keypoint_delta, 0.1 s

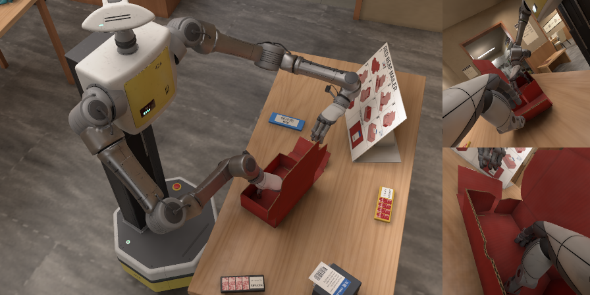R 112 1573 1013, 0 100 0, 100 0 -9, 85, tips 10 1 134, 25 102 136, 6 101 135, -11 102 131. L 303 1501 1233, -30 88 -36, 56 47 69, 25, tips 15 -30 134, 25 -71 135, 7 -72 135, -11 -73 132. Base. Camera 1592, -4 78 62, 100 5 0

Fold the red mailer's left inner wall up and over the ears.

R499515499495500501504499500t500500500i500500500m500500500r500500500 L501500501497497497501502504t500500500i500500500m500500500r500499500 B500500500
